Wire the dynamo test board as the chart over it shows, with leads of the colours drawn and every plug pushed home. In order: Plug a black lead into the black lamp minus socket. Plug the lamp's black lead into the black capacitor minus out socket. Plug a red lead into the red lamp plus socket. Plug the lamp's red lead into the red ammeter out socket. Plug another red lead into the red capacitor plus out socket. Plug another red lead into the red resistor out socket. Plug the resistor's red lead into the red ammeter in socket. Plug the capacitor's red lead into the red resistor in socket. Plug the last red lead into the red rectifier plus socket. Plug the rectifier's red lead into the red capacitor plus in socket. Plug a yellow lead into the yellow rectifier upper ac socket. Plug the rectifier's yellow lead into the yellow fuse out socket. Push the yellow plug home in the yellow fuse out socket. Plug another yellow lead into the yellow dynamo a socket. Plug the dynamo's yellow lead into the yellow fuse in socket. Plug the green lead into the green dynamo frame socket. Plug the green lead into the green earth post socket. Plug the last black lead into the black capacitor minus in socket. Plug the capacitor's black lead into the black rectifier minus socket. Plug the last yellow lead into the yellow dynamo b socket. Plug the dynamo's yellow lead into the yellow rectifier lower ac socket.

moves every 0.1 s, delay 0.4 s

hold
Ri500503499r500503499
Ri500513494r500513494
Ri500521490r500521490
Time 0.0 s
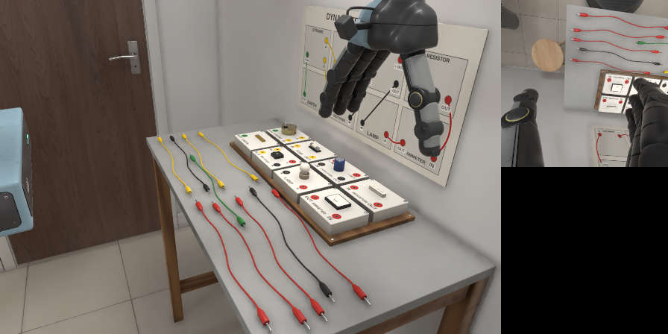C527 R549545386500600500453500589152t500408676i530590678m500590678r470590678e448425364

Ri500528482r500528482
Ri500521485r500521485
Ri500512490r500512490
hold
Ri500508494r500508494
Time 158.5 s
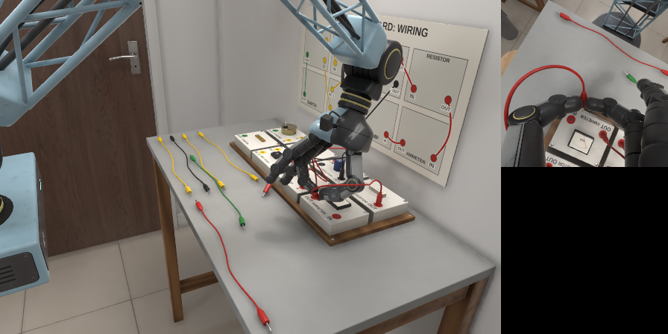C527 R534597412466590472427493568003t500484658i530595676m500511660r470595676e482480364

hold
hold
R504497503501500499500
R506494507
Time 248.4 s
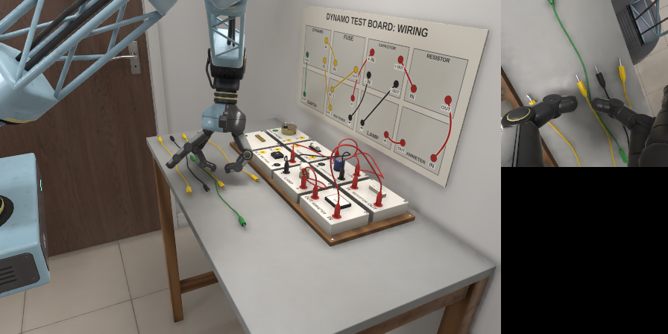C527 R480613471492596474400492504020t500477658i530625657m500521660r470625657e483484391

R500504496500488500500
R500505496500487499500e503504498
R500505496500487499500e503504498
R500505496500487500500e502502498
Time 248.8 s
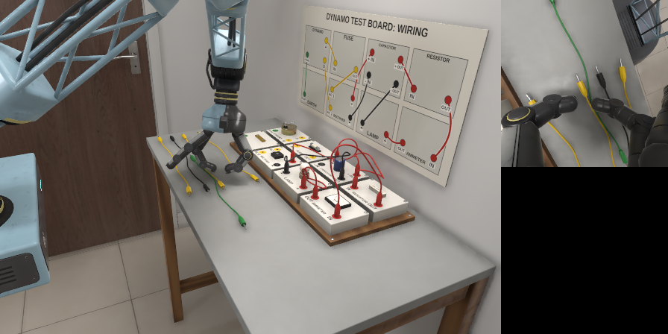C527 R480613471492596474400492501020t500477658i530625657m500521660r470625657e484484391

R501504496500487500500
R501504496500487500500
R500506496500489500500
R500508497500491500500
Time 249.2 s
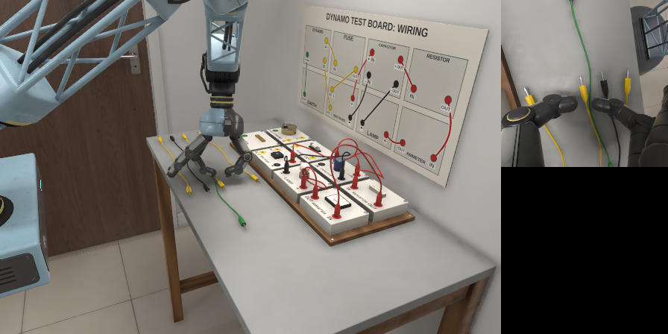C527 R481615469498596473402493482020t500477658i530625657m500521660r470625657e485485391

R500509499500495500500
R500509500
R500506499
hold
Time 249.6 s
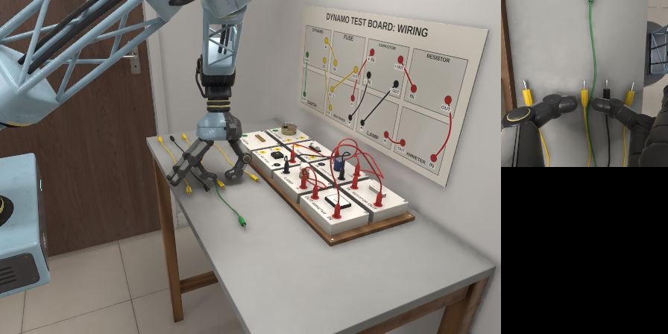C527 R481617468502596473406493466020t500477658i530625657m500521660r470625657e485486390

hold
R499502500m500501501
R499501500t500502500m500499501
R499499500t500505500m500496500
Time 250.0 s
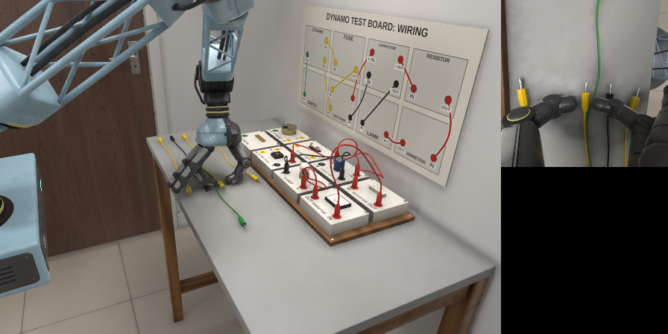C527 R481621467504596473409493460019t500477658i530625657m500520660r470625657e486488391

R500497500
Rt500504500m500495500
Rt500503500m500496500
Rt500503500m500496500
Rt500503500m500495500
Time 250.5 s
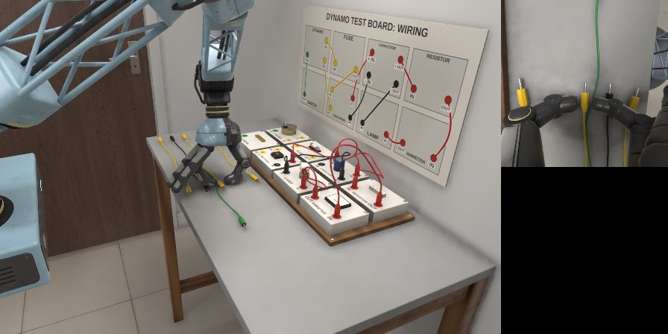C527 R481620467504596473409493460015t500480658i530625657m500518660r470625657e486487391

Rt500504500m500495500
Rt500504500m500495500
Rt500500499m500499500
Rt500503498i500497503m500493496r500497503
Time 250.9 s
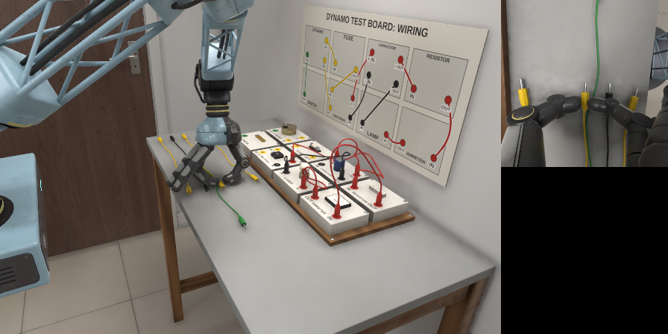C527 R481620467504596473409493460007t500483658i530625657m500514660r470625657e486487391

Rt500506495i500493506m500488492r500493506
Rt500509494i500493506m500484490r500493506
Ri500492506r500492506
Rt500511494i500492506m500483490r500492506
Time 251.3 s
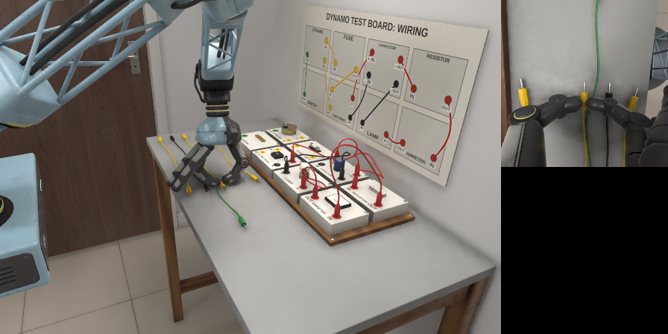C527 R481620467504596473409493460004t500484658i530625657m500512661r470625657e486487391

Ri500492506r500492506
Ri500492505r500492505
Ri500492505r500492505
Ri500492505r500492505
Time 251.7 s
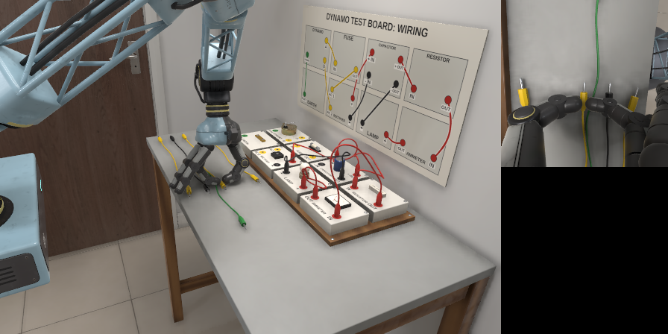C527 R481620467504596473409493460003t500484658i530617663m500511660r470616664e486487391

R500498500i500492505r500492505
R500488500i500492505r500492505
R500476500501499499500
R501466500502498500500i500496502r500495502e489482485
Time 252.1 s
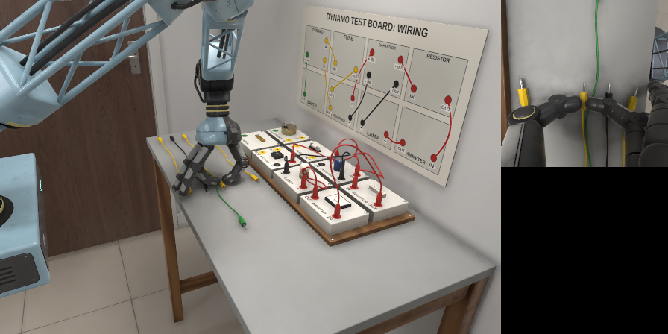C527 R481620467504596473409492460003t500484659i530607670m500511660r470610669e486487391

R502463500502495501500e490483481
R507470500505490503500t500511493m500484490r500497501e495489475
R511478502508484505500i500499500r500495502e502499469
R516484503510478508500e510511462
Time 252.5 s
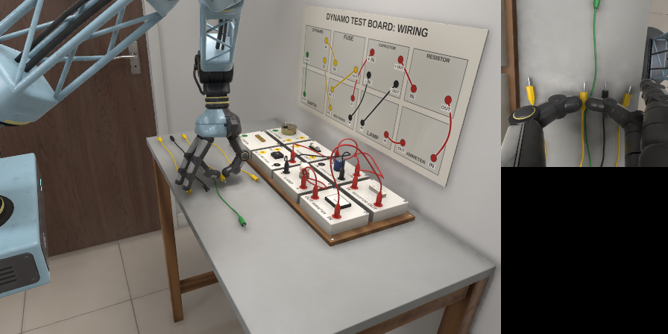C527 R481613468504597474409493459003t500484659i530599675m500511660r470602673e484484389

R518487503511474510500i500498500e516521459
R519488504511473511500e521530461
R519489504510473513500e523537467
R520489505509472514500e524542477
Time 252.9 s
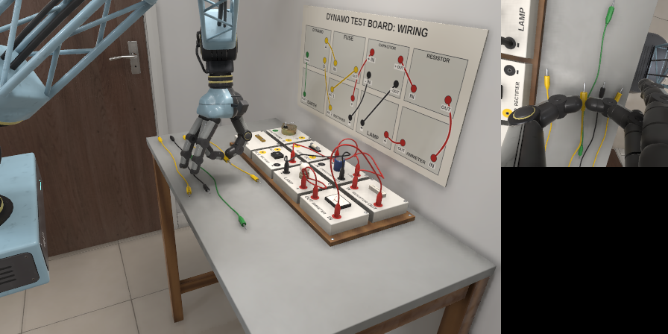C527 R484600468503599484419493442003t500484659i530597676m500511660r470597675e482479378

R520489505507472515500
R520490506505473515500
R519492507503473516500
R517494507502475515500
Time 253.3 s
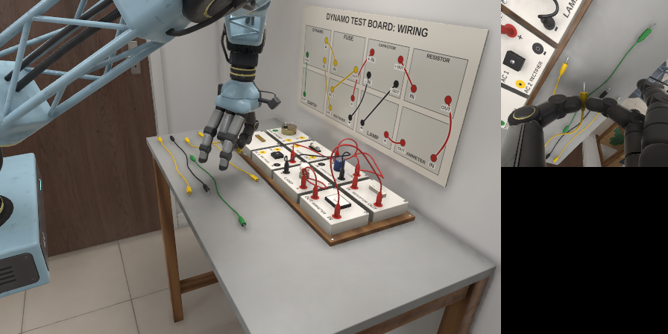C527 R492595470489599498451492413003t500484659i530595676m500511660r470595676e490491362

R515500506500478513500
R510510504499483509500
R506521504499489506500
R503533502
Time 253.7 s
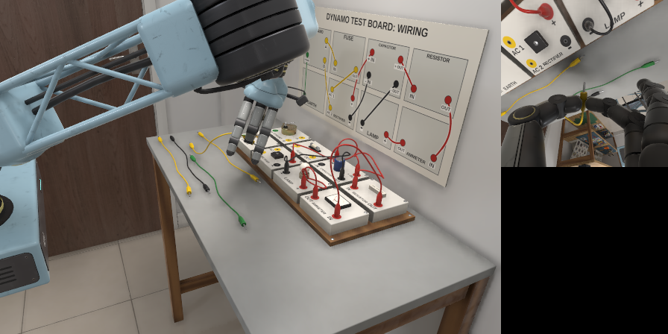C527 R501590473468594496492493401003t500484659i530595676m500511660r470595676e499509361

R501542500
R499538500500500500500e506523501
R499527500
R500514500
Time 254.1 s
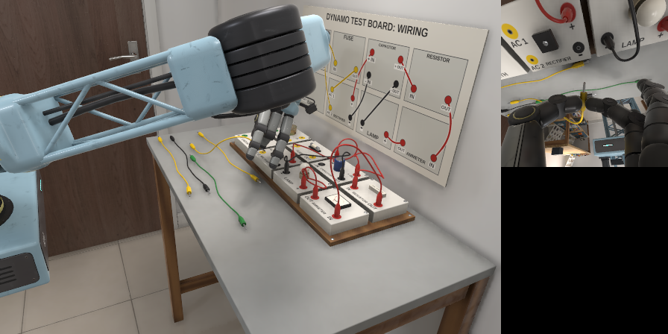C527 R505596474458590487514493401003t500484659i530595676m500511660r470595676e504521370

hold
hold
R500500500
hold
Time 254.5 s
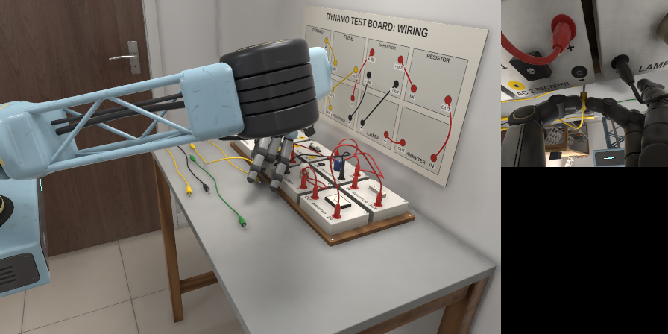C527 R505610474457589487515493401003t500484659i530595676m500511660r470595676e507531372

R504497501
R508494501500500499500
R508491501500500498500
R507490501500500497500
R508491502500500497500
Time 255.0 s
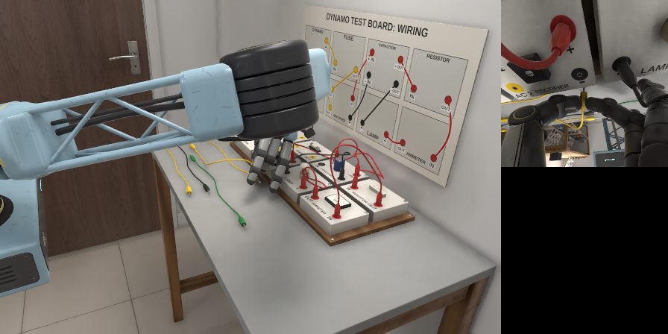C527 R505611474458590487515493401003t500484659i530595676m500511660r470595676e507531372

R510492502500499497500
R510494502500499497500
R509496501501500497500
R508498501501500497500
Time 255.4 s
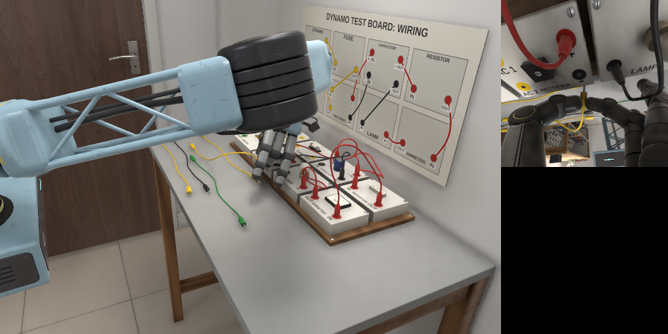C527 R508607475460591487514492401003t500484659i530595676m500511660r470595676e506529372

R506498500
R503497501500500499500
R501494500
R500485500
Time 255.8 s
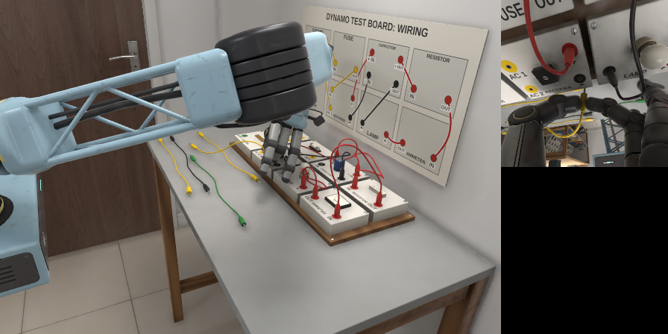C527 R513605475464593488515492401003t500484659i530595676m500511660r470595676e506526373

R500474500
R500460500
R500451500
R500448500
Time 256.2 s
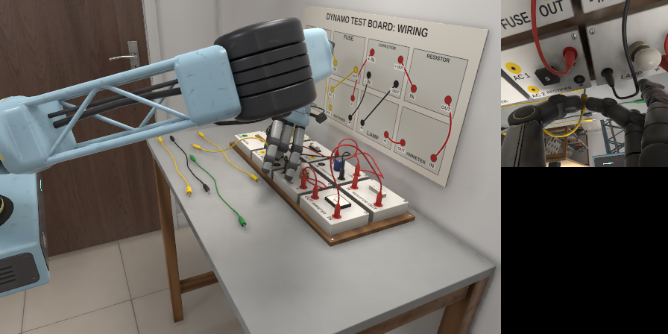C527 R514604476465593488515492401003t500484659i530595676m500511660r470595676e505525373

R501453503500502500500e493481504
R504467513501507500500
R508484525502513500500
R512504536502520501500
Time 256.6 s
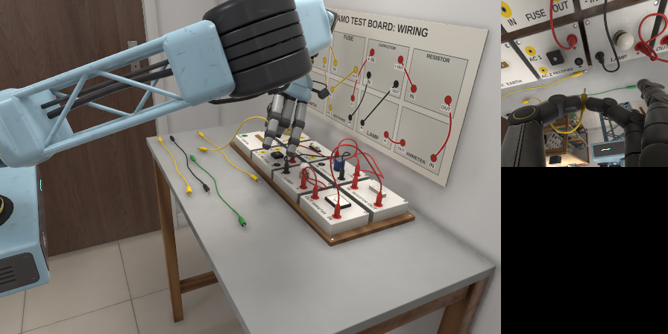C527 R514585476466593488514493401003t500484659i530595676m500511660r470595676e503517373

R514519542503524500500
R514529542504524499500
R512533538504521499500
R508539525503514499500
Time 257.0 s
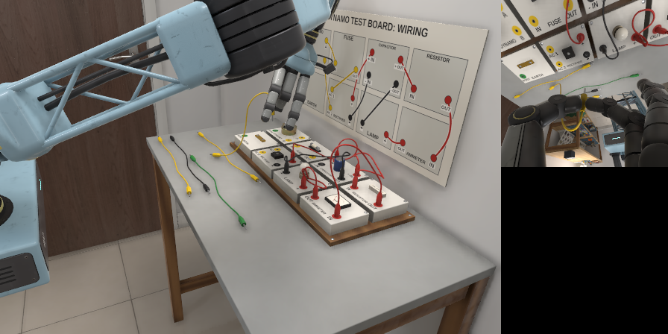C527 R516573483465593495500495400003t500484659i530595676m500511660r470595676e500511377

R504543511501507499500
R501537502
R500528500
R499515500
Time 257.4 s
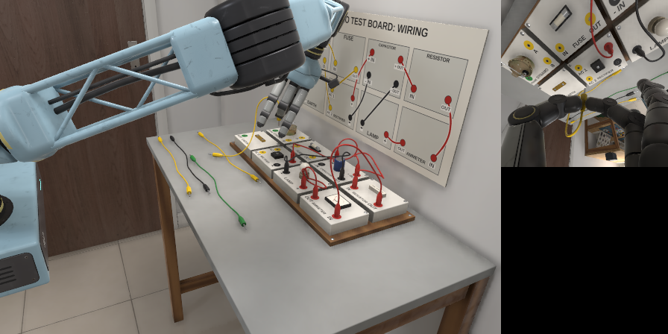C527 R522585501465593510468498405003t500484659i530595676m500511660r470595676e502517385

R500505500
hold
hold
hold
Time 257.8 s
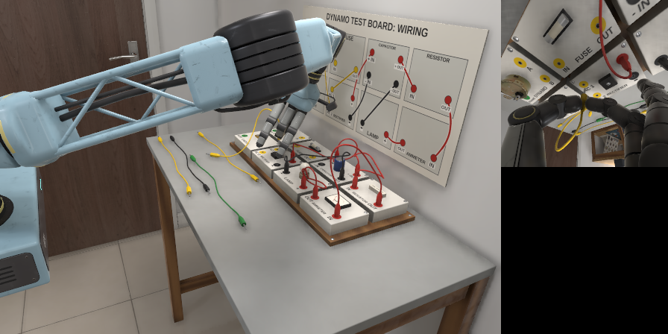C527 R522600502466593511465499406003t500484659i530595676m500511660r470595676e504524386

hold
hold
hold
hold
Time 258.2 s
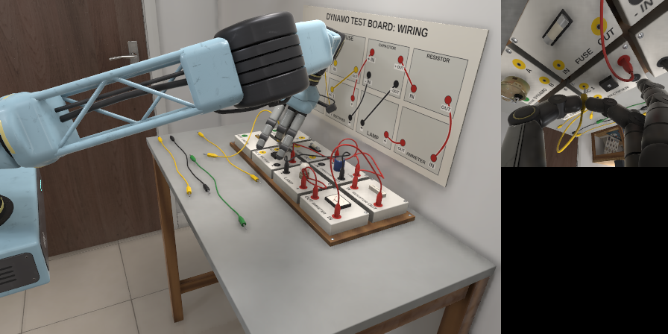C527 R522600502466593512465499406003t500484659i530595676m500511660r470595676e504525386

hold
hold
R500503499505500503500
R501506499510500506500t500516490i500501500m500476484r500501500
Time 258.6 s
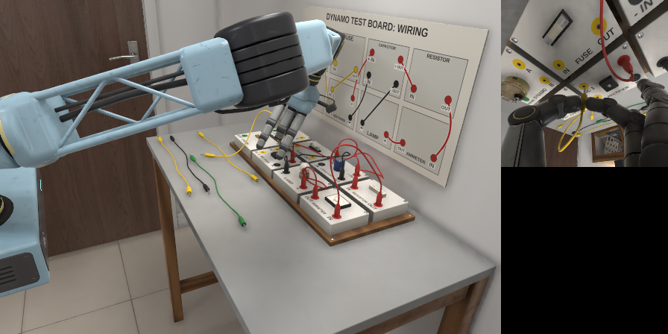C527 R522600502466593512465499406003t500484659i530595676m500511660r470595676e504525386

R500508498507500505500t500518488m500473481
R497507501i500500501
R496504503i500499501r500499500
R498504500i500498501
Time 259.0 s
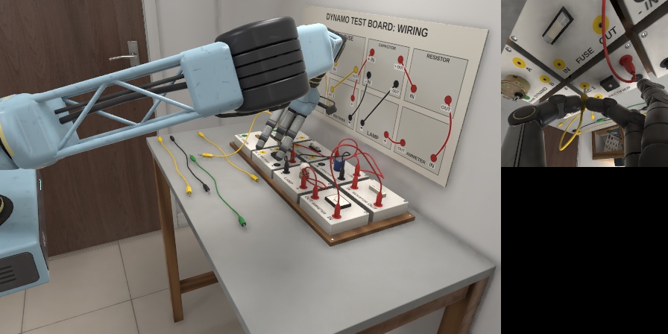C527 R522601502464592516465502406003t500484659i530595676m500511660r470595676e505526384

R500505499
R500507499499500501500
R501508499494500503500
R501508500489500505500
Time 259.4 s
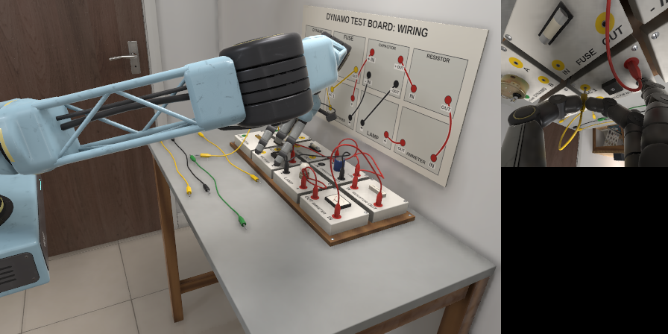C527 R521603503461590519465505406003t500484659i530597675m500511660r470595676e506530381

R499506501491500503500
R499505500496500501500m500472479
R500503498
hold
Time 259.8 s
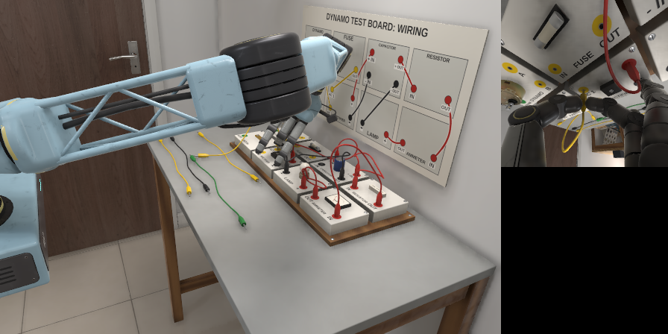C527 R522604502458590512465497406003t500485658i530595676m500511661r470594676e506531385

hold
hold
Rt500522485m500465470
R499504500t500523484m500463468
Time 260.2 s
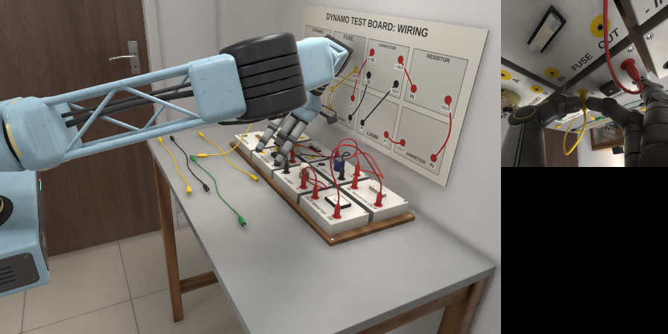C527 R522605502456590507465491407003t500485658i530595676m500512661r470595676e505532392

Rm500463467
R500504499t500524483
R500504499
hold
hold
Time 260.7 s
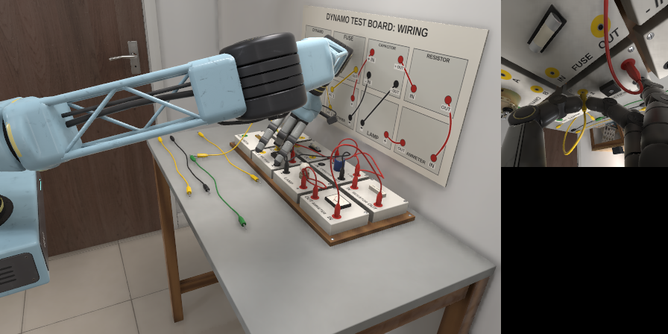C527 R522605502456590508465491407003t500485658i530595676m500512661r470595676e505532391

R500508500
R500511500
R500512500
R499514500m500463469
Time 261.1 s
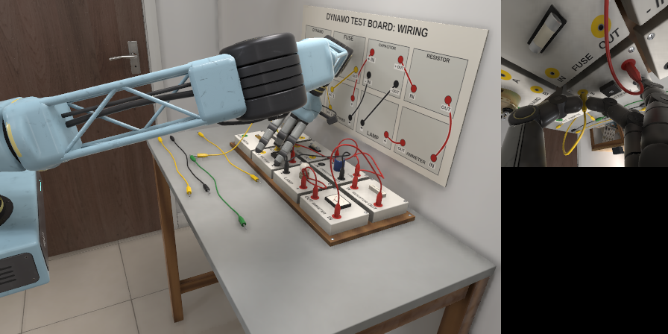C527 R522606502456590508465491407003t500485658i530595676m500512661r470595676e505532391

R499514500500500500500
R500514499
hold
R500514499
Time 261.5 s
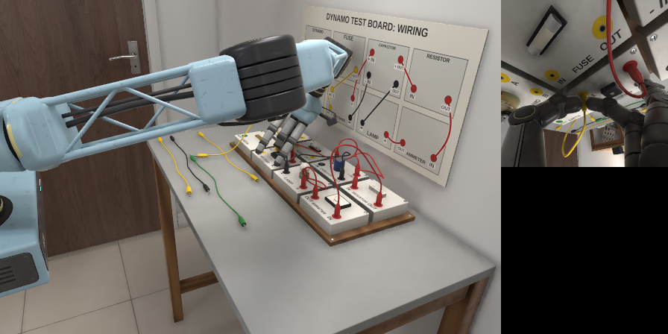C527 R522607503456590507465490407003t500485658i530597675m500512661r470595676e505533392

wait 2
R500511499t500513493i500499501m500478487
R500509499t500500501i500500501m500499500
R500508499t500499500i500500499m500500501
R500506499i500499500m500501500
Rt500498500i500499501m500502500
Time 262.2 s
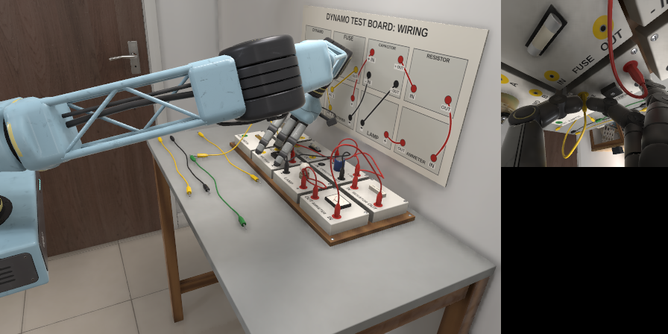C527 R521607503456590506465489407003t500485658i530597675m500512661r470595676e505533394

Rt500498500i500497502
Rt500495500i500497501m500506500r500502499
Rt500494500i500506497m500507499r500515492
Rt500496500i500512493r500520489
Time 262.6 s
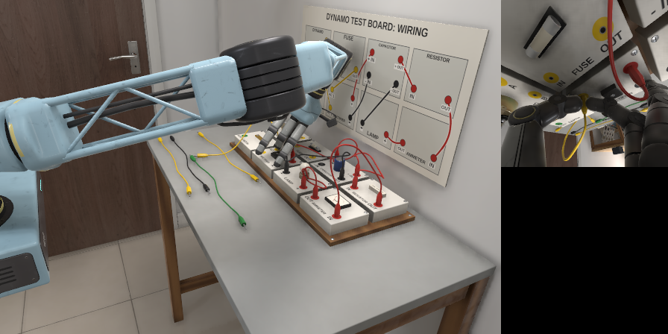C527 R522608503456590505465488407004t500484658i530601673m500512662r470595676e505533394

Ri500516490m500503499
R500499499i500513490r500515490
R503488498i500516487r500512491
R506476498i500509492r500509492
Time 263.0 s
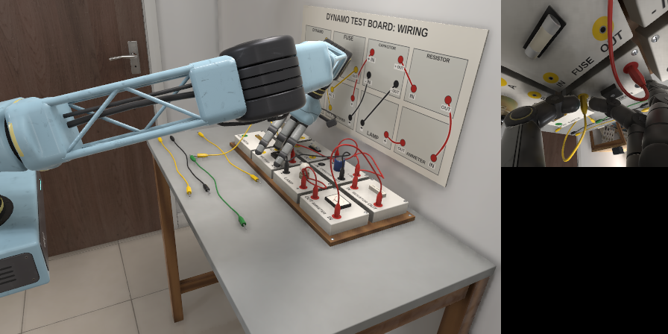C527 R521608503456590505465488407012t500481658i530602672m500517661r470598675e505533393

R504461499i500505496
R501451500r500502498
R499450500r500505496
R498457500499502500500r500505496
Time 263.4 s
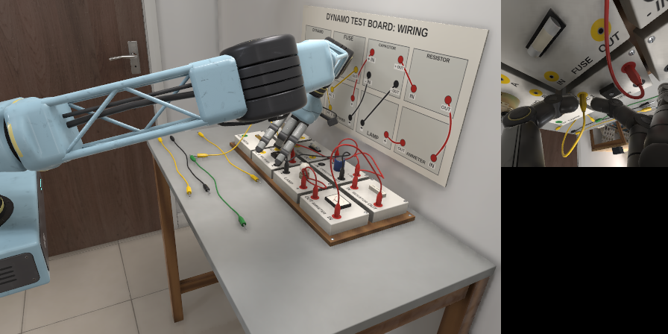C527 R522605502456590507465490407017t500479658i530623659m500520660r470621660e505532392

R493472501499508498500
R487486501498514496500
R481499502497521494500
R476508504496527493500
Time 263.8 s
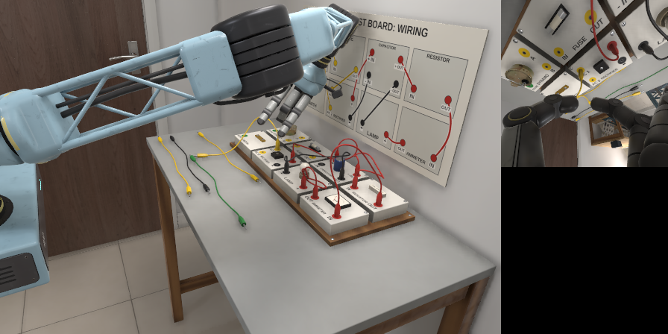C527 R523585502456590507464490407017t500478658i530625657m500520660r470623659e503523392

R472512504494531493500
R471513504493533493500
R470514505493533494500e480462501
R471514505492533495500e478464511
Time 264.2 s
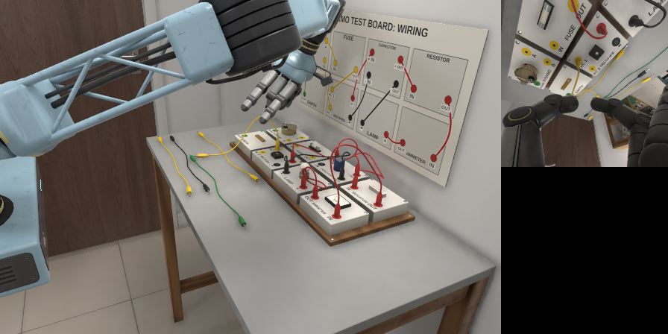C527 R517581503466593513442490419017t500478658i530625657m500520660r470623658e500513386

R472514505491533496500e476466521
R471513506490533497500e475469527
R471514506489533499500
R472515506489533500500
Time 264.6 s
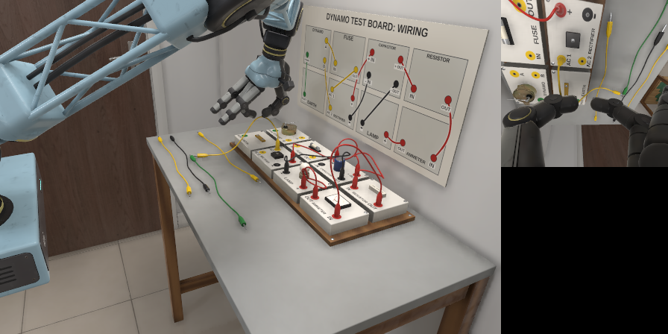C527 R504587505483597516410491458017t500478658i530625657m500520660r470623658e493496383

R473516506490533501500
R473515506490533502500
R473516506491533504500
R473517507491533505500
